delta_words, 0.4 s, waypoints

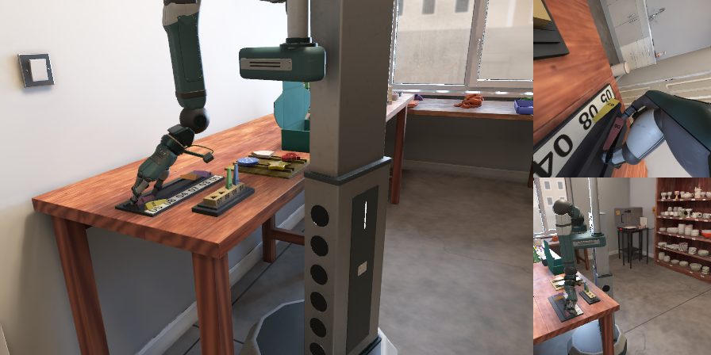R -322 361 944, -46 87 20, -44 -2 -90, 41, tips 14 7 124, 15 82 125, 6 44 69. Base. Camera 384, -1 32 95, 100 3 0

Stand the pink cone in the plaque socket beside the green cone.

R up 13 away 1 tipaway 0 close 14t500504500i500497500m500500500 B500500500
